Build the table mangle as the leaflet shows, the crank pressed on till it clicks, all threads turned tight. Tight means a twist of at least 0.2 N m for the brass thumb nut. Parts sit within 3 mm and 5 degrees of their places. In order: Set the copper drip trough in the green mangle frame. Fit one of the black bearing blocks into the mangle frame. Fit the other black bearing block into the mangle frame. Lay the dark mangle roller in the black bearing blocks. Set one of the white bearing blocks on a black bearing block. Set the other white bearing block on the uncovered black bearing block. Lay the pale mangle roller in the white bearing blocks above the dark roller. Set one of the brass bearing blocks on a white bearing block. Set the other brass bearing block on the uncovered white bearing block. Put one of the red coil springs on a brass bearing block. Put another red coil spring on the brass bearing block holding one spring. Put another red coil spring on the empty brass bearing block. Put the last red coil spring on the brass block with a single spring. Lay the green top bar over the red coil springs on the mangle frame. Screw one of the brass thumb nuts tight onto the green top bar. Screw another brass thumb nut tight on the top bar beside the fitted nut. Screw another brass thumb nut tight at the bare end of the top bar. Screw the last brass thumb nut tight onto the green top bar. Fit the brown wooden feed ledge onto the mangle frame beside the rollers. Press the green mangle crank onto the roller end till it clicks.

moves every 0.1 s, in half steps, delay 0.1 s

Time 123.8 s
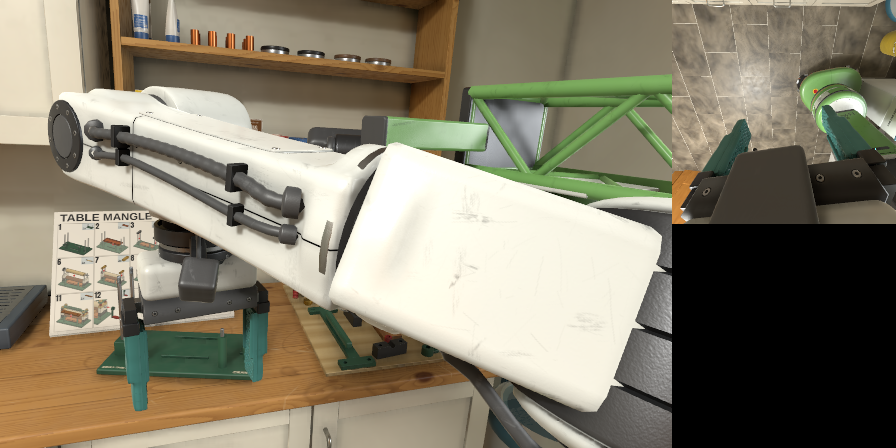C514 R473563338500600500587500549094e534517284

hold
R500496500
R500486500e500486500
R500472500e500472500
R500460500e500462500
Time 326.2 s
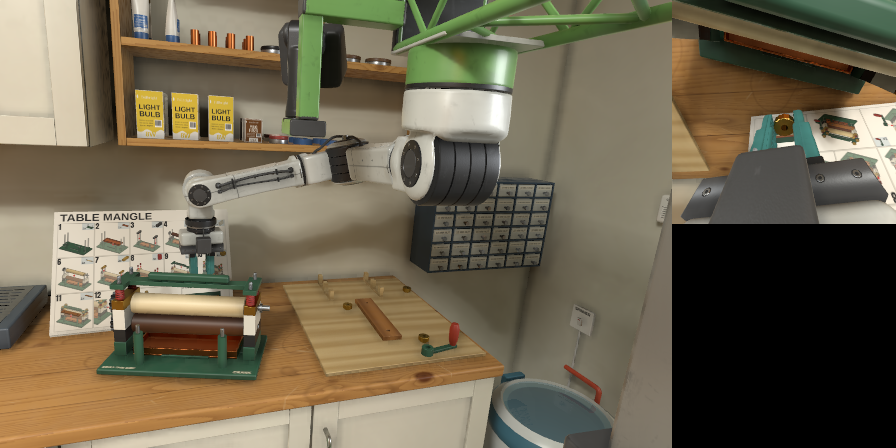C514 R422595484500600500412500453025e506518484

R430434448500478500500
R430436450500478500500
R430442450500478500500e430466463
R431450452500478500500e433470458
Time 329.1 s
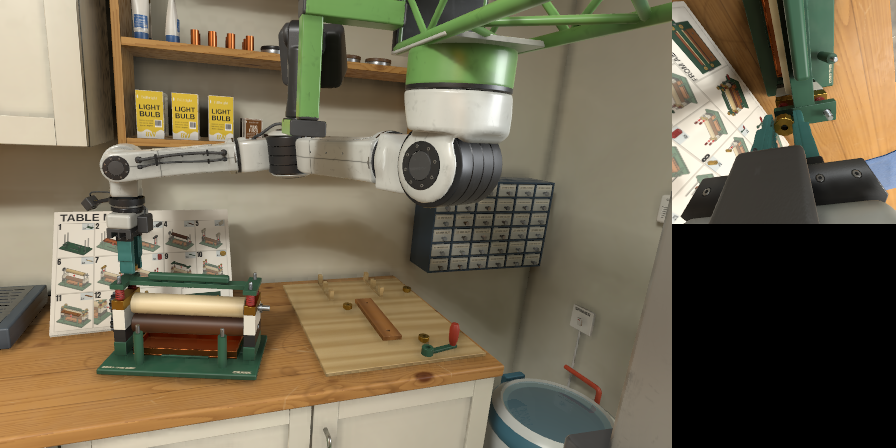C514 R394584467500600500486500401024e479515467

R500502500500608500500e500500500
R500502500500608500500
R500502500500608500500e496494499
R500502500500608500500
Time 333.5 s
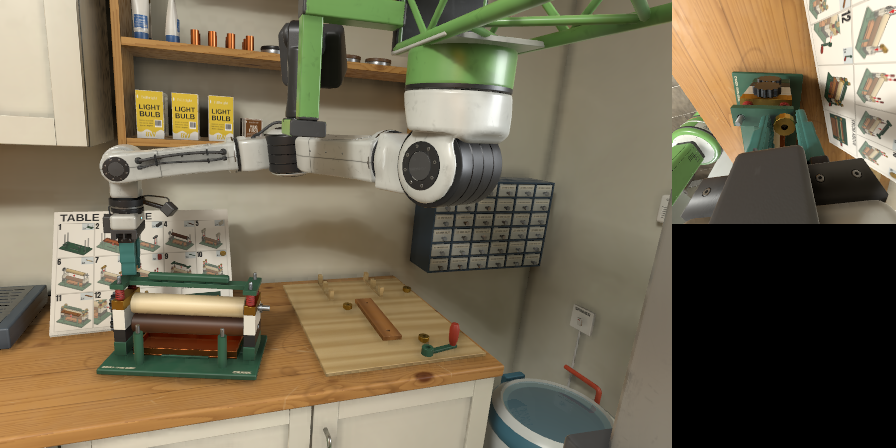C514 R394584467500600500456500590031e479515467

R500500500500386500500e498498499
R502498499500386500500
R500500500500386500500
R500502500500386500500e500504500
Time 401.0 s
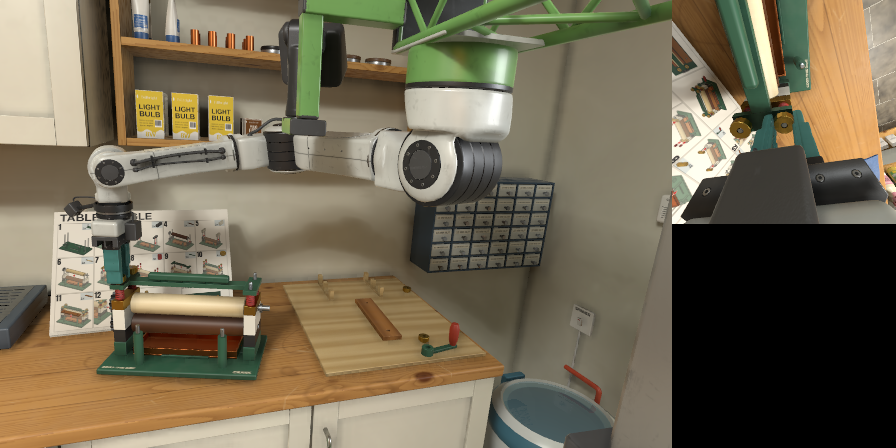C514 R394584453500600500486500401024e478513466

R499500498500610500500
R499500498500610500500e500496500
R499500498500610500500
R499500498500610500500e500494500
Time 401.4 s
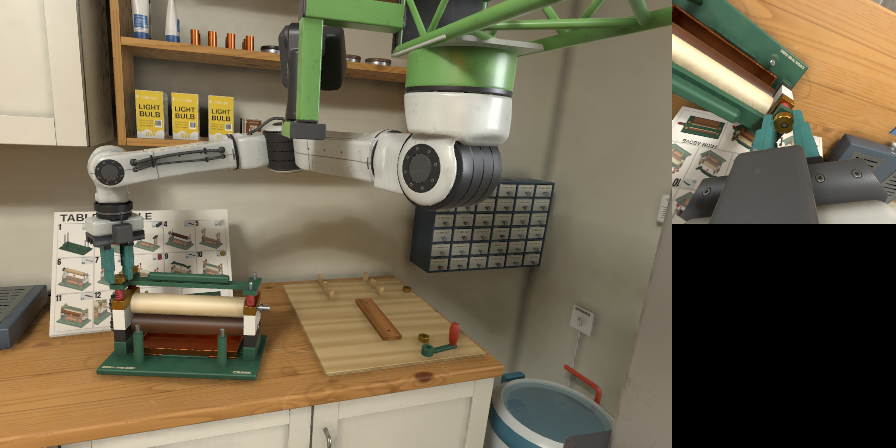C514 R394584453500600500419500441024e478512466

R499500498500610500500
R499500498500608500500
R499500498500608500500e500498500
R499498498500610500500
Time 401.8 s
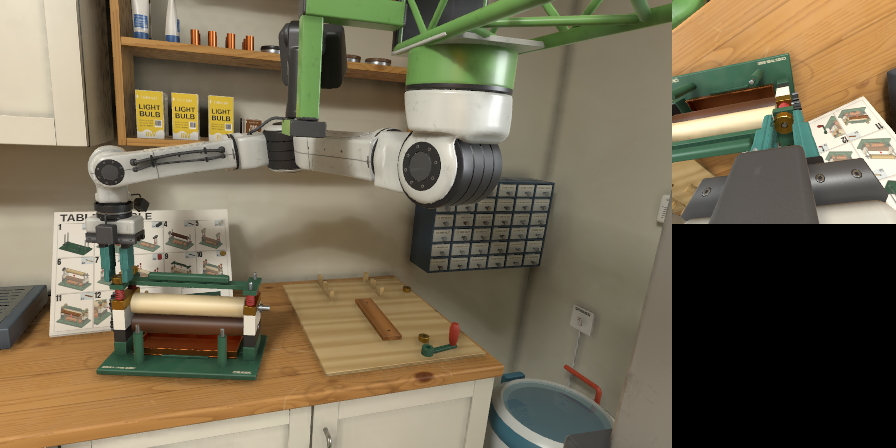C514 R394584453500600500401500517024e478512466

R499498498500610500500e500496500
R499498498500610500500
R499498498500610500500e498494501
R499498498500610500500
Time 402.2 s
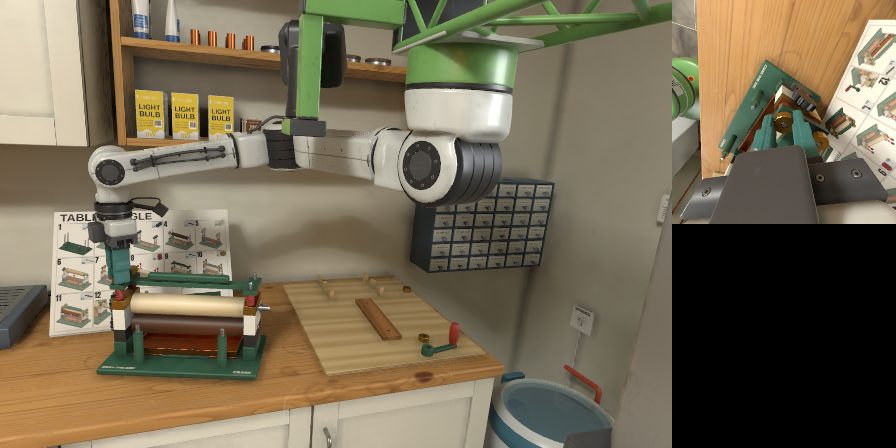C514 R394584453500600500444500583024e478511466

R499498498500610500500e498492499
R499498498500610500500
R499498498500610500500
R499498498500610500500
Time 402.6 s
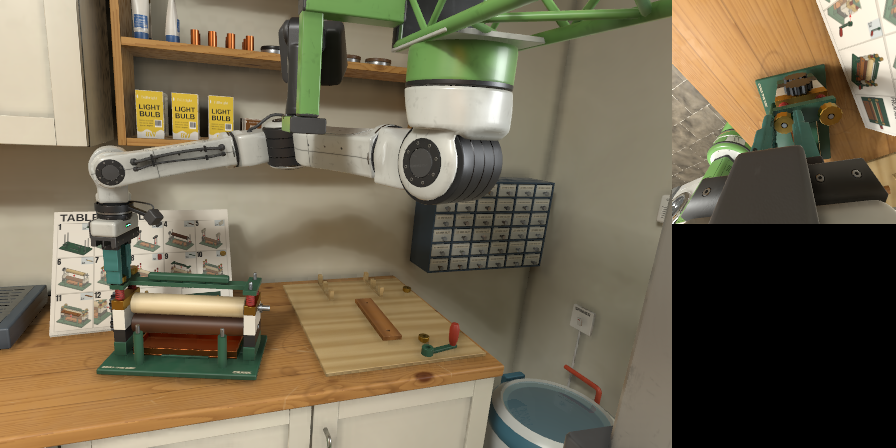C514 R394585453500600500521500598024e478511466

R499498498500610500500
R499498498500612500500
R499498498500610500510
R499498498500596500505
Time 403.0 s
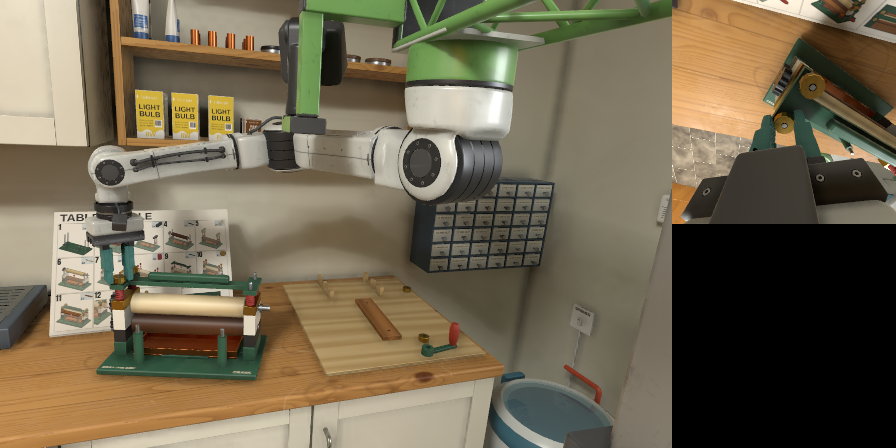C514 R394584453500600500585500553026e478512466

R499500498500570500500
R499500498500514500500
R501500502500462500500
R501498502500434500500e496462499
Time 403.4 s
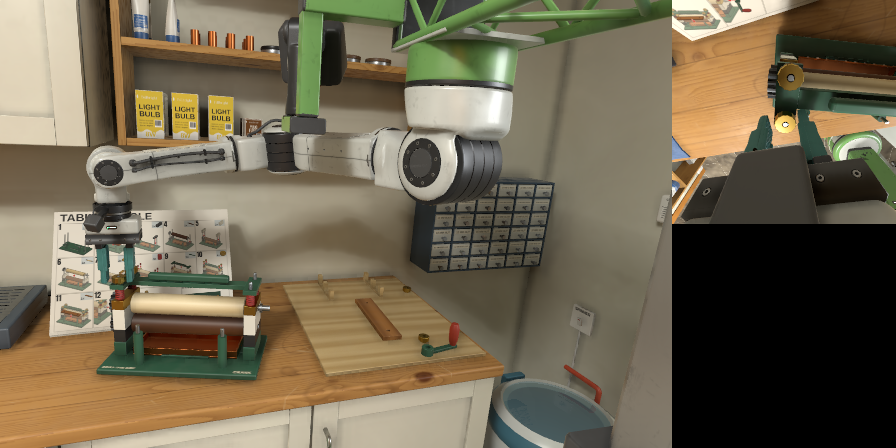C514 R394584453500600500592500540032e478514466

R500498500500424500486
R500496500500420500500
R499500498498424501500e502504501
R500500500500452500500
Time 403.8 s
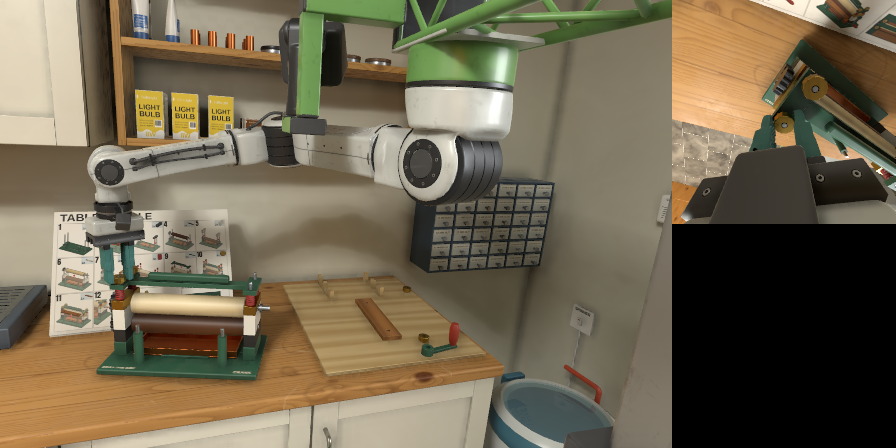C514 R394584453500600500557500582026e478509466

R499500498500482500500
hold
hold
R499500498500524500500
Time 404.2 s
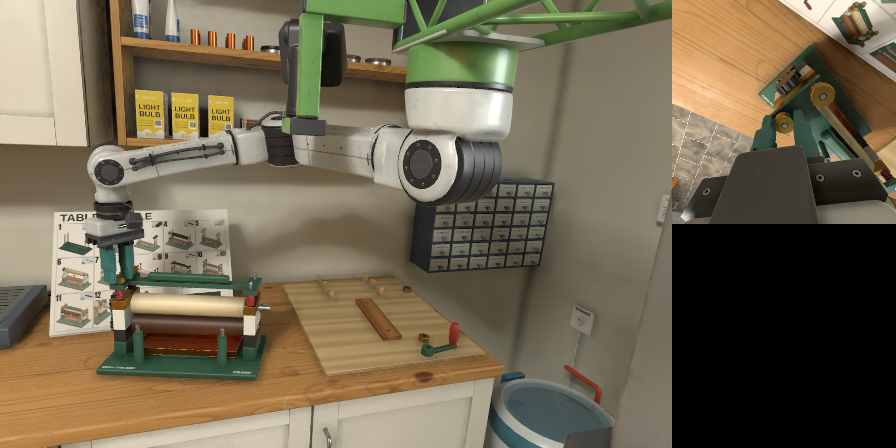C514 R394584453500600500550500587025e477509466

R499500498500546500500
R501500498500538500500
hold
hold
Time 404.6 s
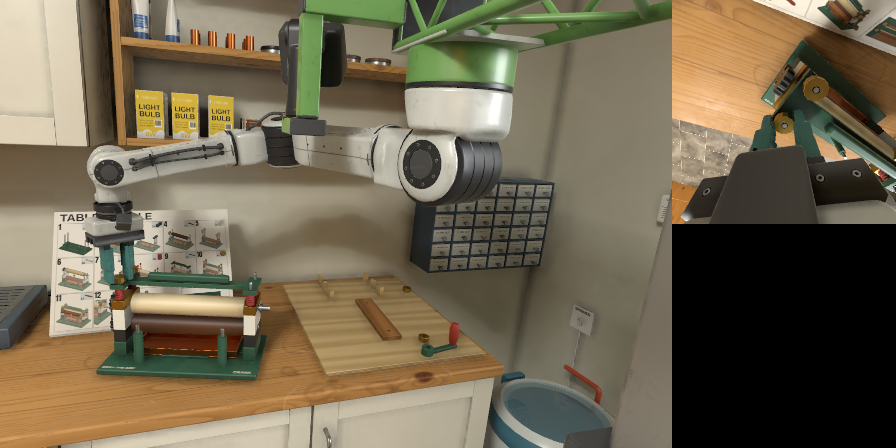C514 R394584453500600501567499574026e478510466

hold
R499500498498544501500e499490498
R499500498498586501500
R499500498500604500500
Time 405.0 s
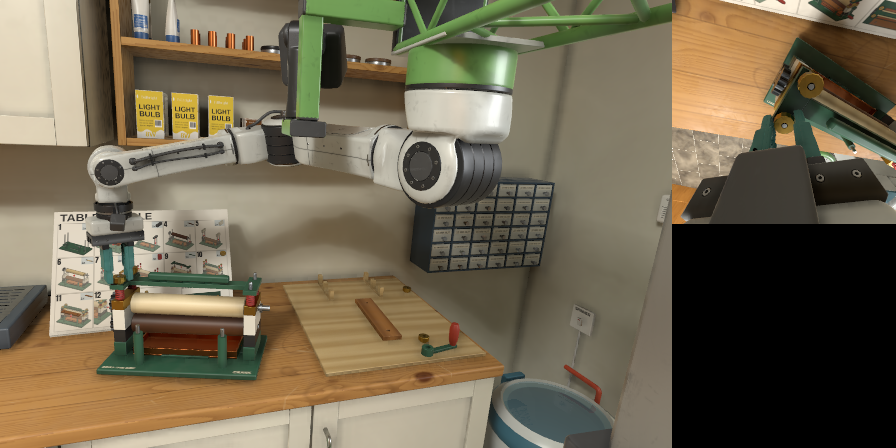C514 R394584453500600500586500551026e477508465

R499498498500602500500e502492499
R499498498501604502500
R500498500501598502500
R500500500500562500500
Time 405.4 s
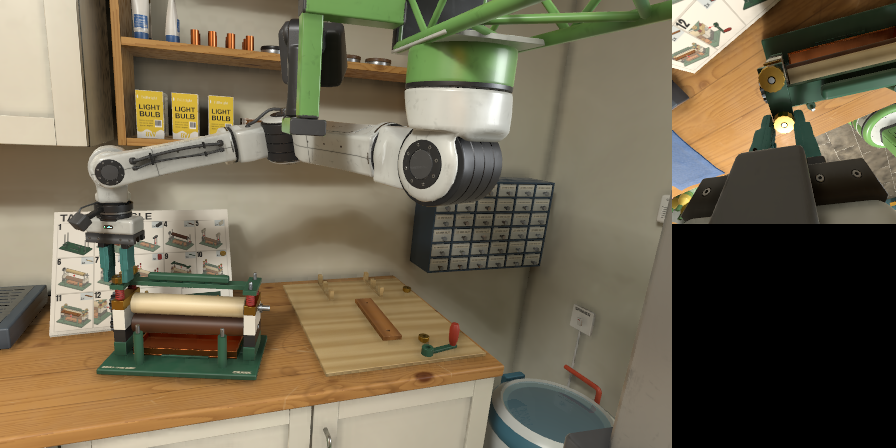C514 R394584453500600500598500481026e477508465

R500500500500524500500
hold
hold
R500500500500500500510
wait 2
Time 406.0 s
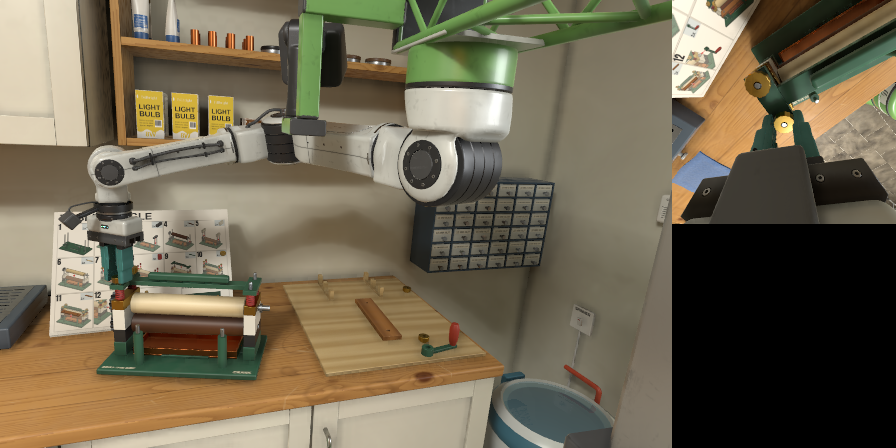C514 R394584453500600500595500470025e477508465

hold
hold
hold
hold
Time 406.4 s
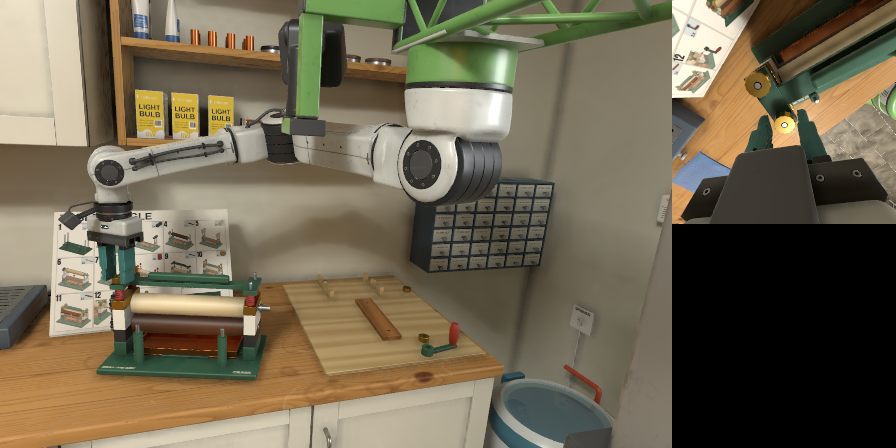C514 R394585453500600500595500470035e477508465

hold
R500488500e499484498
R502476501500498500500e502480501
R508468506500496500500
R521468513500492500500
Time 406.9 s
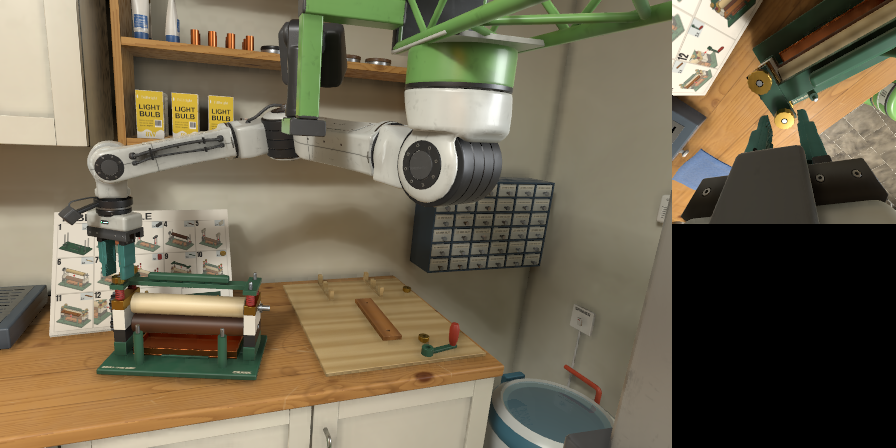C514 R395581453500600500596500472035e478505466

R538476522500486500500
R556488533500478500500
R575500546500470500500e572486551
R589506550500466500500e581484553
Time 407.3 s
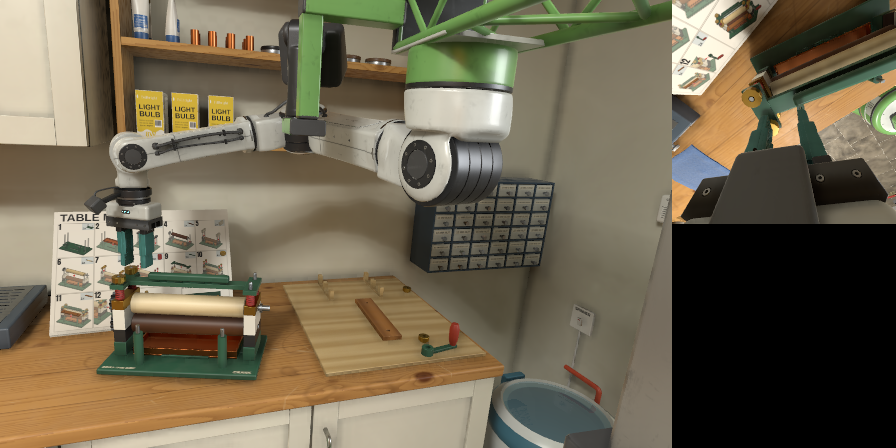C514 R406578460500600500599501487035e489502475

R595508550499464498500e589490550
R597508550499462498500e594496547
R598510547500462500500e592498541
R599514545500462500500e592498535
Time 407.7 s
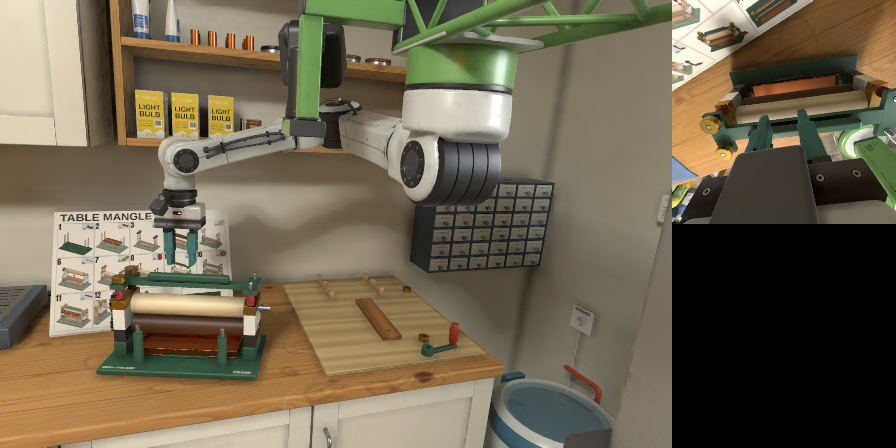C514 R426580471500600500599500514035e509500485

R599518543499462498500e592500528
R598520539499462498500e592498522
R599522537500462500500e595498517
R600524534500462500500e596502513
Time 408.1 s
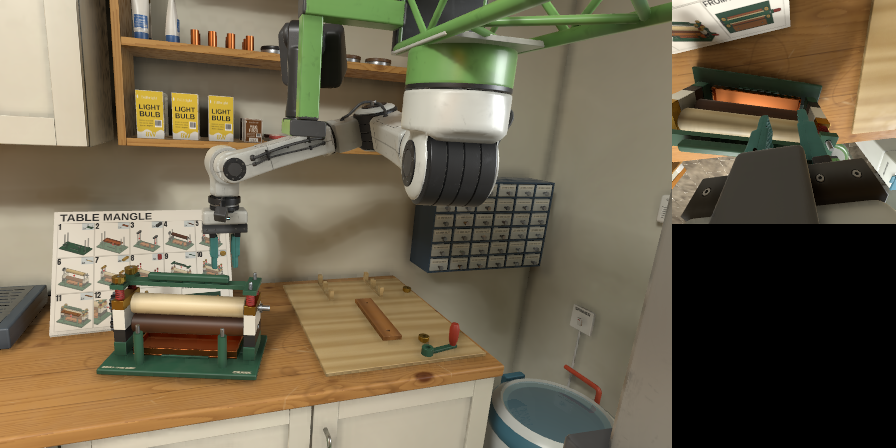C514 R448584479500600500591500542035e529500490

R602524532499464498500e599504508
R602524527499464498507e597502502
R602524525500462500500e595498496
R603524523500462500500e593498490
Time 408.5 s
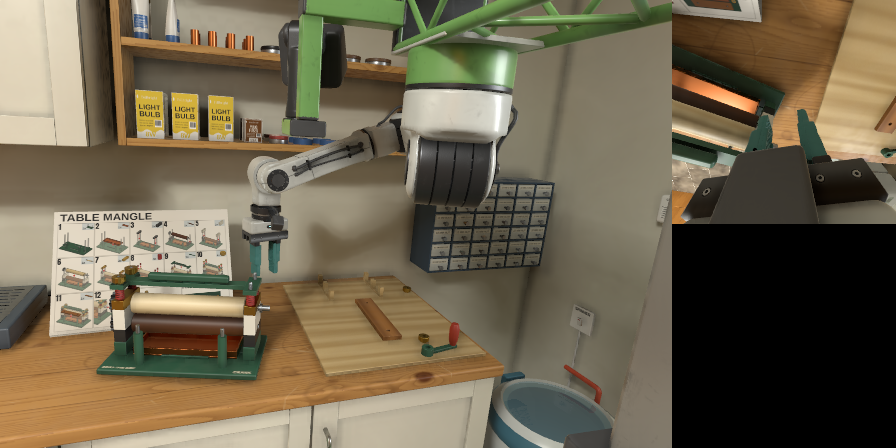C514 R469589486500600500576500565035e550500490

R603524521500462500500e590496485
R604524518499462498500
R605522514499462498500
R604524512500462500500e587494471
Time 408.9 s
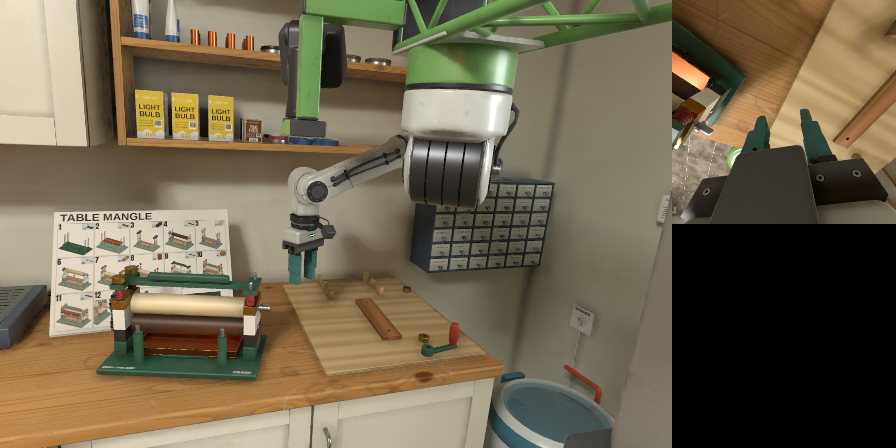C514 R492594490500600500555500584042e570500486

R605524510500462500500e584490466
R607524507500462500500e580490461
R606524503500462500500e577490458
R607522501500462500500
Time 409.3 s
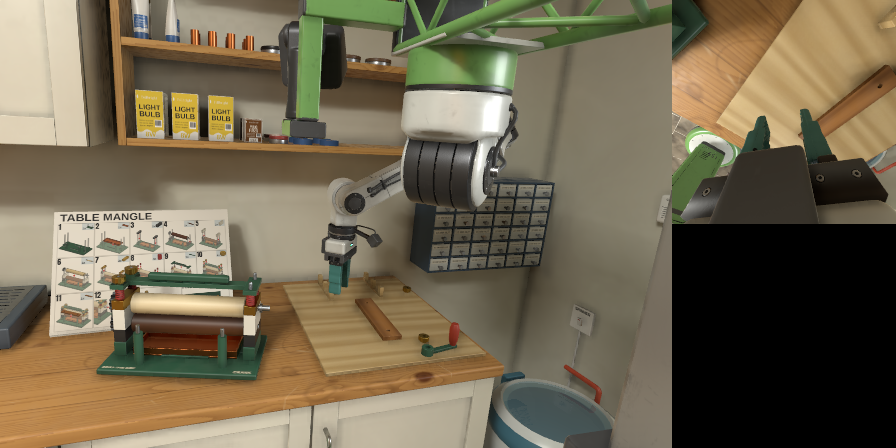C514 R514600491500600500529500596042e588498478

R606522499500462500500
R608524496500462500500e568486448
R607524494502462499500e561486448
R608522492501464498500e574508435
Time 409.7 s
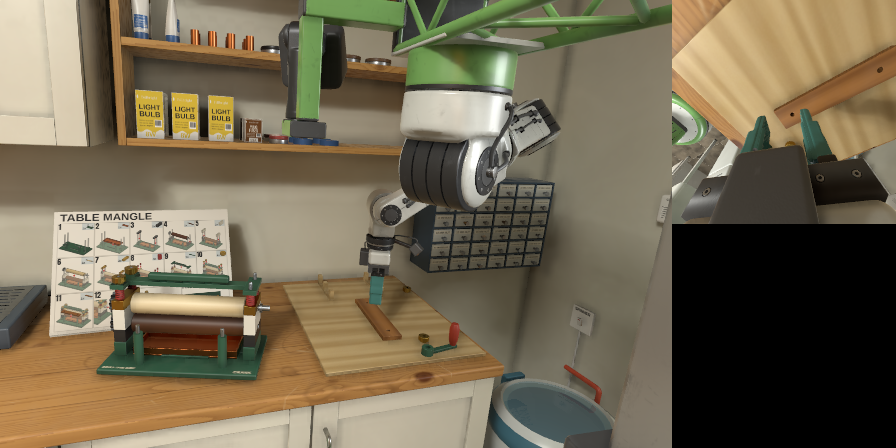C514 R537605491499600500502500600042e603495467

R605522489499464498500e571516432
R598522487500466500500e568524427
R584518489500470500500e552514438
R570516489500476500500e539514448
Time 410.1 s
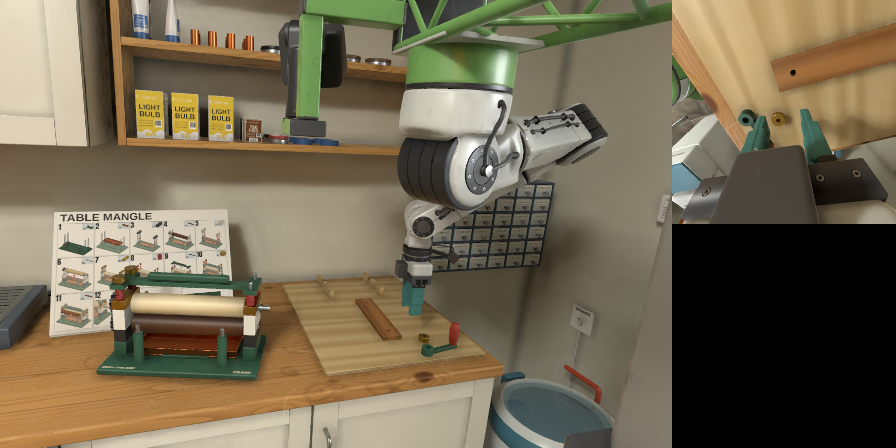C514 R558609488500600500477500597042e617499452

R540508494500486500500e524508468
Re510506486
hold
hold
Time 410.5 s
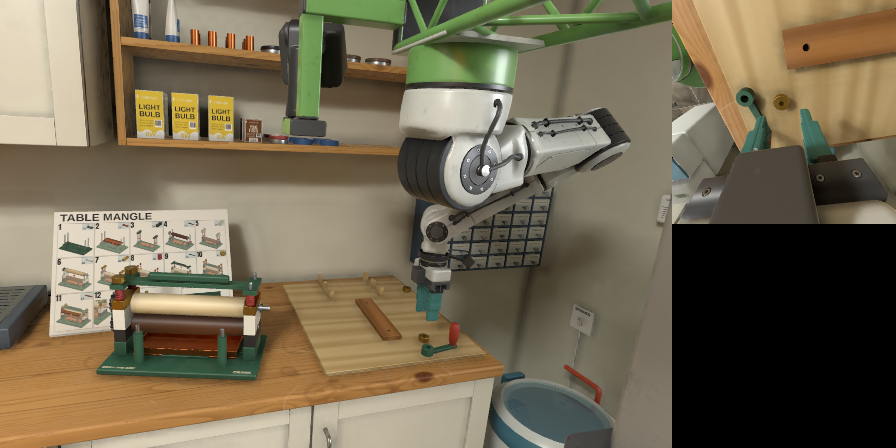C514 R563610487500600500471500596042e620500448

hold
hold
hold
R498498501
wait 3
R499506498
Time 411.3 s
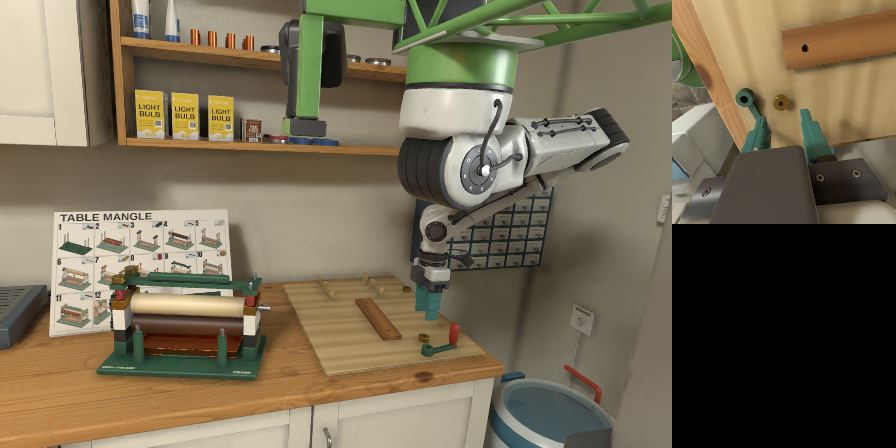C514 R563610487500600500471500596042e620500448

R499512498
R501522498
R501530496
R500540494e506550494
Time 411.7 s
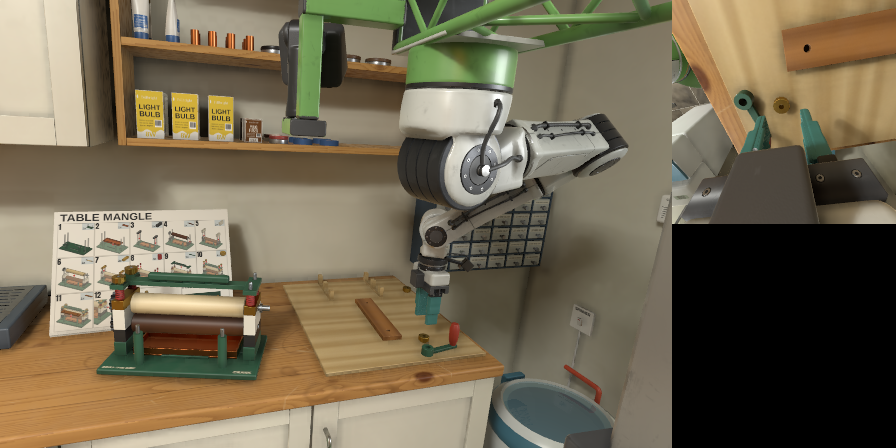C514 R563615487500600500471500596042e620504449

R501546496e510568486
R501544496502500499500e510562484
R499538498e501544496
R499530498e502536493
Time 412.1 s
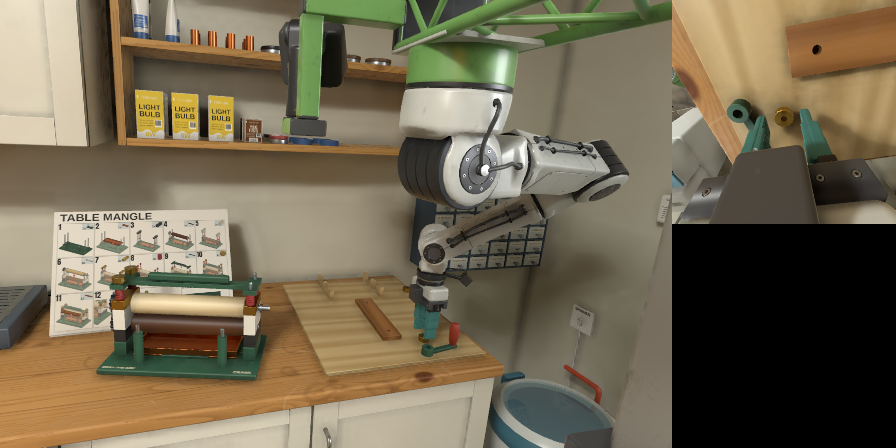C514 R563624486500600500471500596042e621516446

R500518500e501534491
R502510499
hold
hold
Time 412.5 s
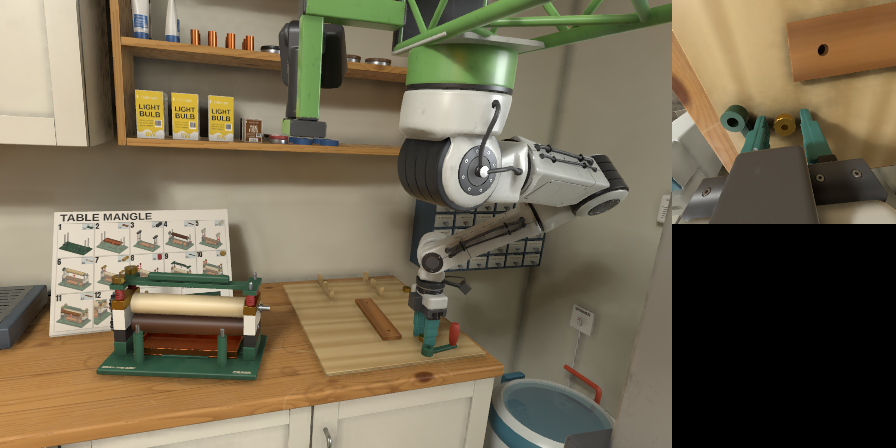C514 R563627486500600500471500596042e622521445

R500500500500500500473
hold
hold
hold
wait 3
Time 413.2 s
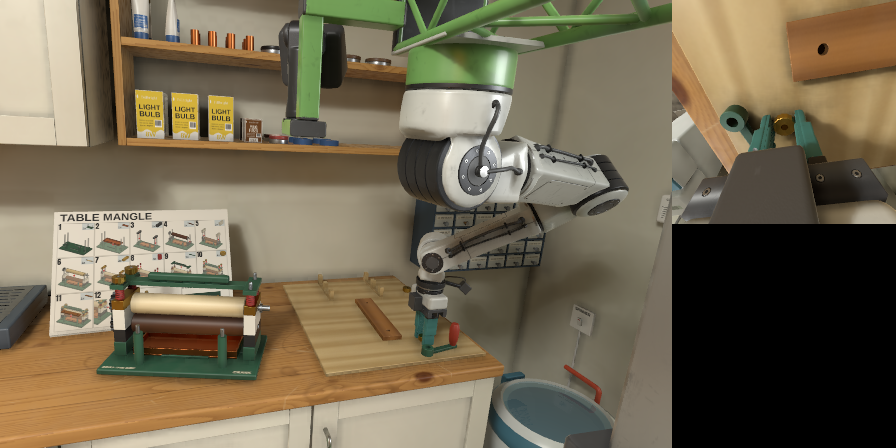C514 R563627486500600500471500596025e622521445

hold
hold
hold
R498488499
R496476499
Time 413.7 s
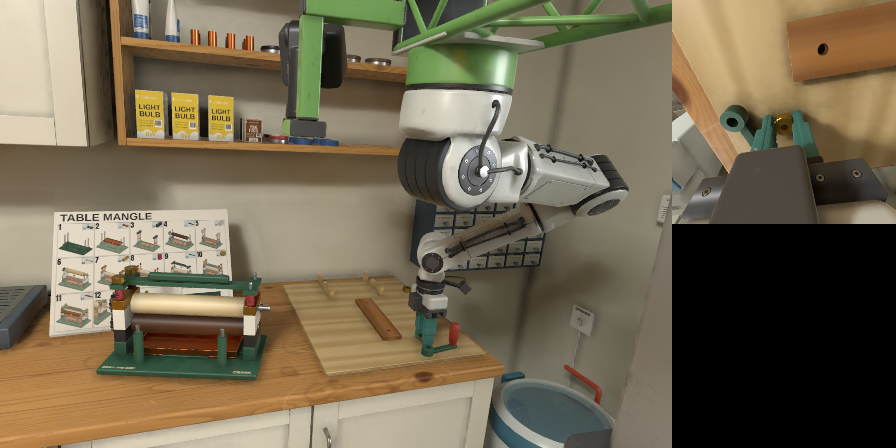C514 R563626486500600500471499596024e622520445

R489460499499498498500
R477448499499492498500
R452440500500486500500
R433442500498480501500
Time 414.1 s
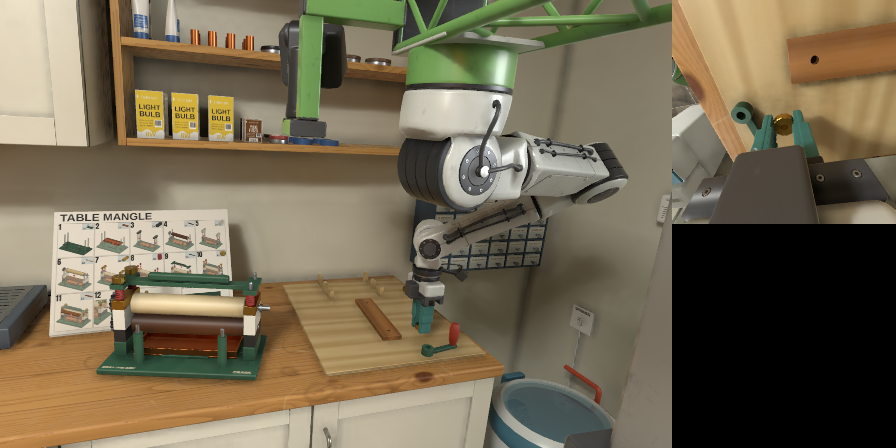C514 R557616486500600501466500594024e620513448

R416448499498476501500
R405452496500474500500
R402456494500474500500e445482565
R401456492500472500500e435476568
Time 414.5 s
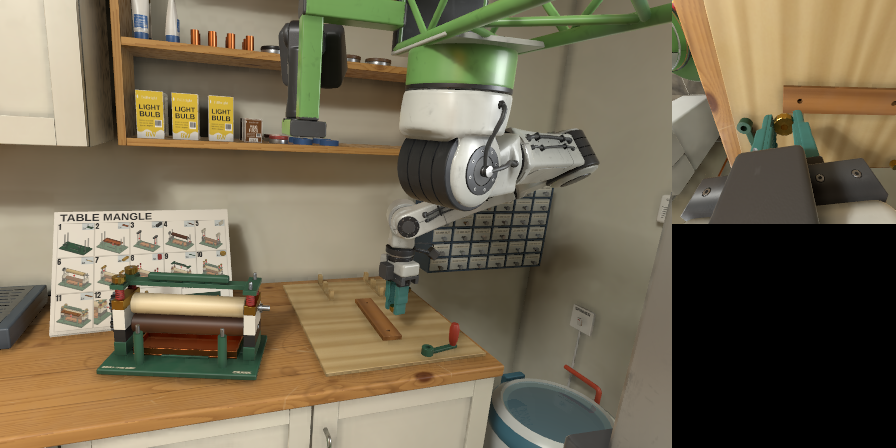C514 R538606485501600500449500586024e611508461

R400458489498472501500
R401458484501474502500
R402460480501474502500
R403456477500472500500
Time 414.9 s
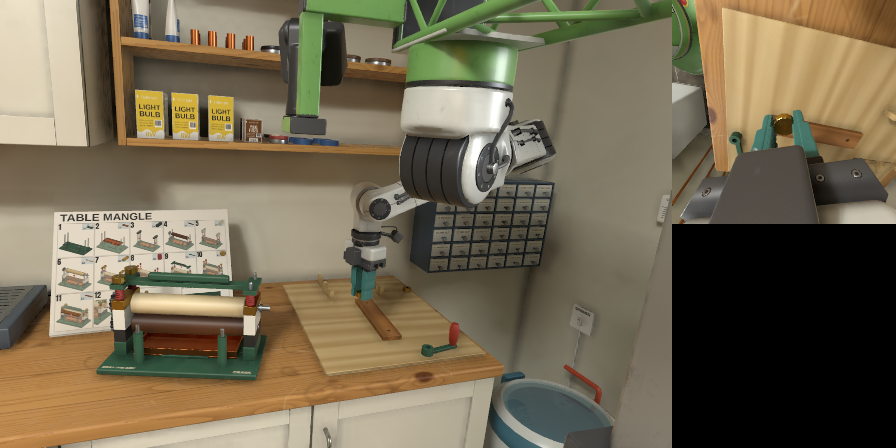C514 R517597482500600500433500574024e596505474

R403456475500472500500e417474550
R404456473498472501500
R405456470498472501500
R405456470500472500500
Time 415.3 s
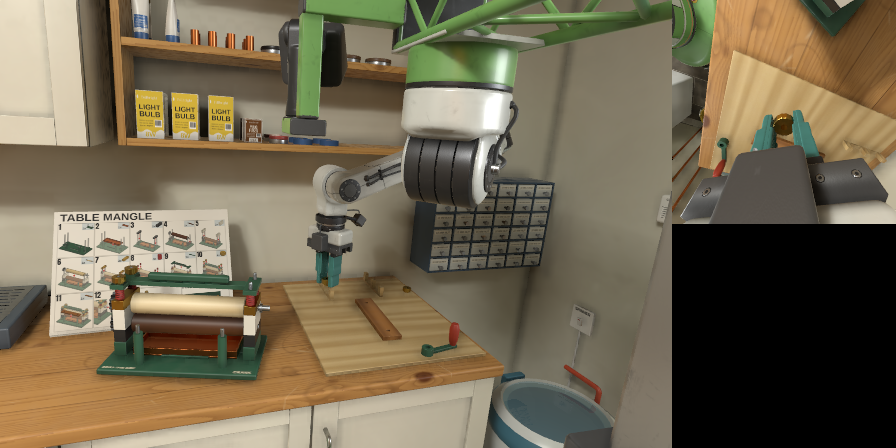C514 R496587476500600500419500559024e577500484

R405456470500472500500e406478529
R407456470500472500500e406474522
R408456474500472500500e407476516
R413458476500474500500e414484512
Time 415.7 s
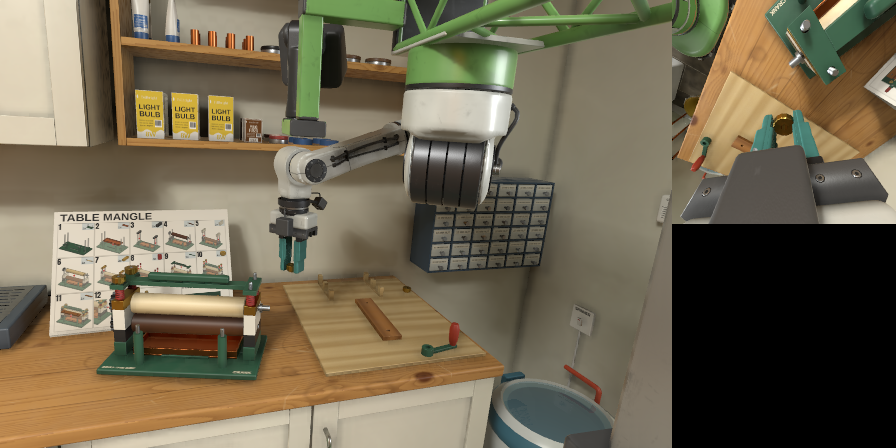C514 R476578470501600500409501541024e557495489

R425464479498478501500e426486506
R440470483499476502500
R466482492501446502500
R489494499500412500500e490502501
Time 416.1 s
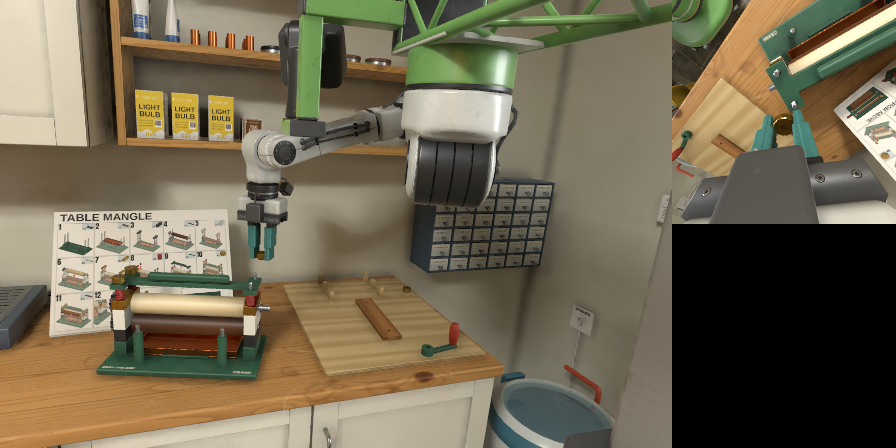C514 R464572467500600500401500516024e545493490

R500500500500394500500e498504501
R500500500500390500500
R500500500500390500500e501510502
R500498500500392500500
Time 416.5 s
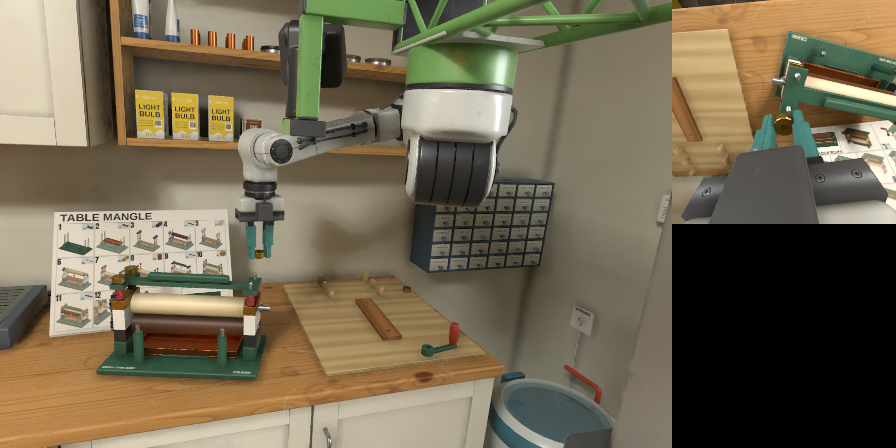C514 R464572467501600500419500441024e544495490

R502498499500392500500e504502501
R502500499498398501500
R500500500498434501500
hold
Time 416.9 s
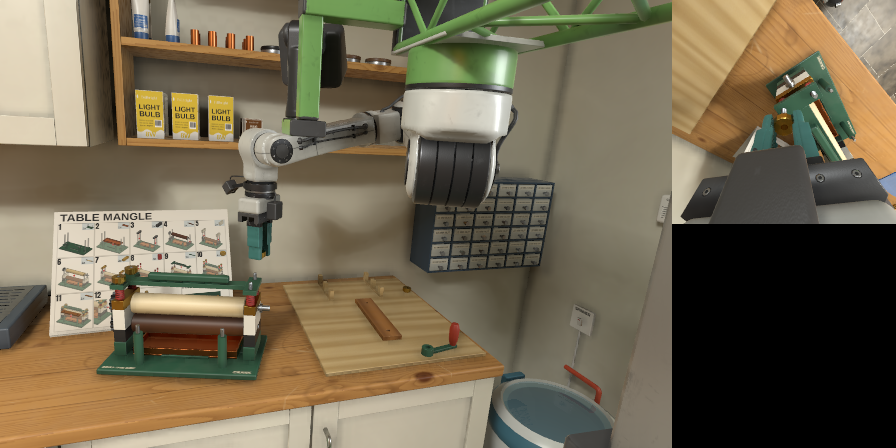C514 R464572467500600499474499404024e545496490

hold
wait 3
R501500498
hold
R502498499
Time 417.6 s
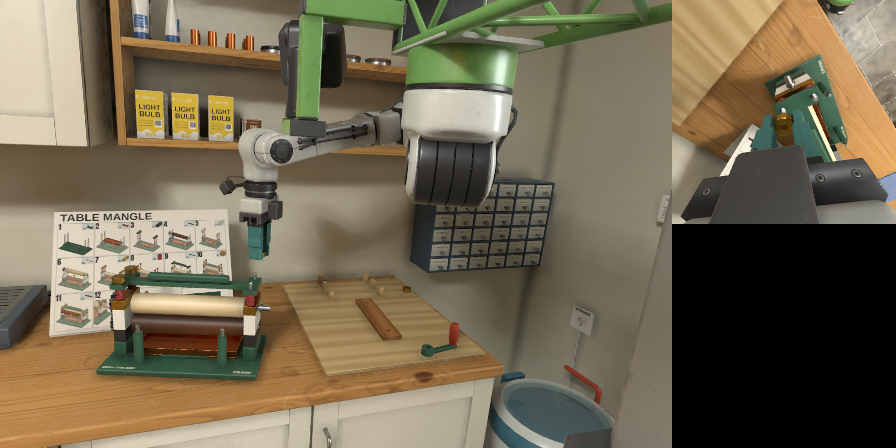C514 R464572467500600499475499403024e545496490

hold
hold
hold
R491518505502484501500e490506501
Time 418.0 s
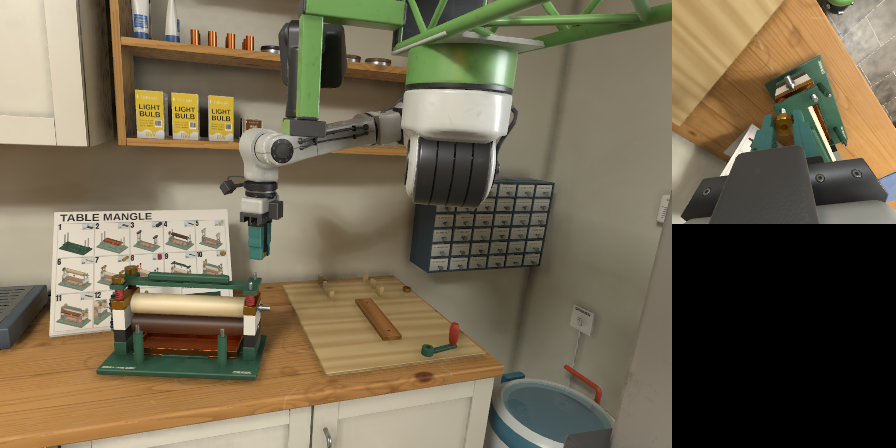C514 R464572467500600499475499403024e545496490

R484534509502468501500
R486540509500464500500
R494534506500464500500
R498528501500464500500
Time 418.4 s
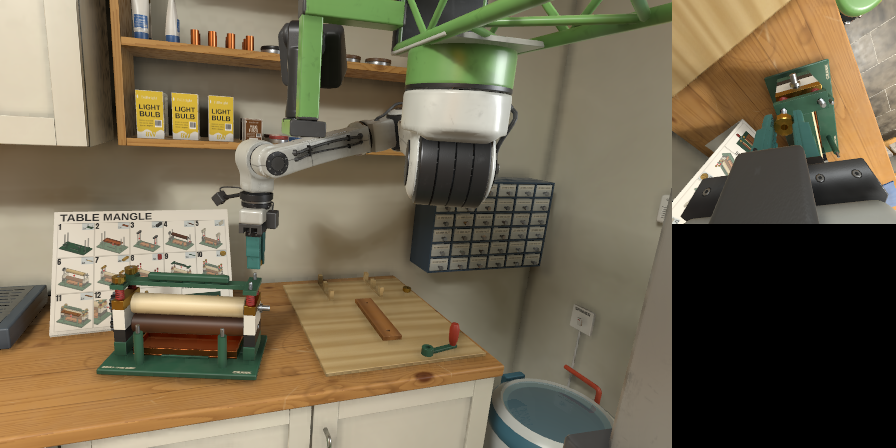C514 R461580469500600500499500400024e542501491

R500522500500464500500
R500518500501464502500e496504499
R500518500502466499500e496504501
R500510500502478499500e494504500
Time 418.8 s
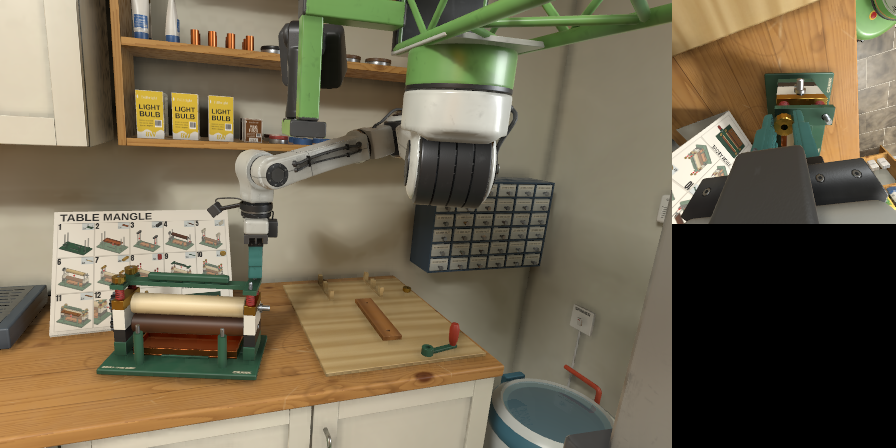C514 R461584469500600500526501403024e541503491

hold
hold
hold
R501504502500548500504
